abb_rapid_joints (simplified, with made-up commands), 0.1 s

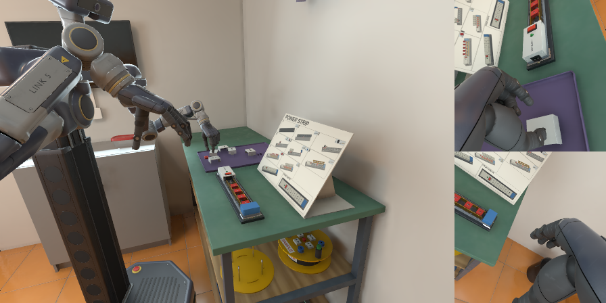R joints 85 81 -43 134 94 -100 35, 322 -260 313, 0 0 -100, 98 17 0, 96, tips 15 -12 123, 21 106 124, 4 106 125, -13 107 122, -28 104 102. L joints 97 47 -76 100 81 -88 -58, 375 348 88, 0 0 -100, -59 81 -1, 21, tips 15 -22 124, 15 -73 126, 6 -43 74, -10 -40 66, -21 -39 59. Torso joints 560. Base. Camera 484 -765 454, -2 95 -33, 100 0 -6
T_ROB_R: MoveAbsJ [84.8,81.0,-42.5,134.2,94.2,-100.4,35.0], v10, fine, tool0;
T_ROB_R: g_MoveTo 96.0;
T_ROB_R: Set_thumb [15.0,-12.1,123.1];
T_ROB_R: Set_index [21.1,105.7,124.2];
T_ROB_R: Set_middle [4.0,106.3,125.3];
T_ROB_R: Set_ring [-12.5,106.7,121.6];
T_ROB_R: Set_little [-28.1,104.4,102.2];
T_ROB_L: MoveAbsJ [96.6,47.3,-76.0,100.5,80.8,-88.0,-57.7], v10, fine, tool0;
T_ROB_L: g_MoveTo 21.4;
T_ROB_L: Set_thumb [15.3,-21.7,124.2];
T_ROB_L: Set_index [14.8,-73.1,125.8];
T_ROB_L: Set_middle [6.5,-43.1,73.9];
T_ROB_L: Set_ring [-9.8,-40.3,65.6];
T_ROB_L: Set_little [-21.4,-39.5,59.2];
Set_torso [559.8];
Set_base [0.0,0.0,0.0];

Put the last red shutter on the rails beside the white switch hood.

T_ROB_R: MoveAbsJ [84.8,81.2,-42.4,134.1,94.4,-100.4,35.1], v10, fine, tool0;
T_ROB_R: Set_thumb [14.9,-12.0,123.1];
T_ROB_L: MoveAbsJ [96.1,51.6,-73.9,91.7,87.2,-93.6,-72.1], v400, fine, tool0;
T_ROB_L: g_MoveTo 21.8;
T_ROB_L: Set_thumb [15.4,-21.7,124.2];
T_ROB_L: Set_index [14.7,-71.9,125.7];
T_ROB_L: Set_middle [6.5,-43.3,74.2];
T_ROB_L: Set_ring [-9.8,-40.2,65.5];
T_ROB_L: Set_little [-21.2,-39.5,58.9];
Set_torso [558.8];
Set_base [0.0,0.1,0.0];
